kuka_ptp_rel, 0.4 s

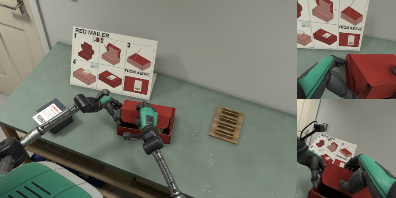R joints 53 28 -51 95 22 -32 51, 644 17 146, 43 53 -74, 80 16 58, 36, tips 16 23 124, 21 72 125, 4 75 125, -12 78 122, -28 80 109. L joints 60 35 -50 79 55 -56 71, 666 119 68, 6 -67 -74, -90 -35 24, 96, tips 15 12 123, 21 -106 124, 4 -106 126, -12 -107 122, -28 -104 102. Torso joints 236. Base. Camera -111 -311 1280, 59 22 -78, 38 -93 3

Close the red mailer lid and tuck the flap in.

R: PTP_REL {A1 -0.44, A2 -0.90, A3 -0.29, A4 -2.66, A5 -1.53, A6 3.46, A7 -0.30}
R: GRIP(35.2)
R: SET_thumb({thumb_x -0.8, thumb_y -5.9, thumb_z 1.1})
R: SET_index({index_x 0.0, index_y 2.1, index_z 0.1})
R: SET_middle({middle_x 0.0, middle_y 1.0, middle_z 0.1})
R: SET_ring({ring_x 0.0, ring_y -2.2, ring_z 0.1})
R: SET_little({little_x 0.0, little_y -3.5, little_z 0.0})
L: PTP_REL {A1 0.02, A2 -0.03, A3 -0.01, A4 -0.05, A5 -0.01, A6 0.00, A7 -0.01}
L: GRIP(88.6)
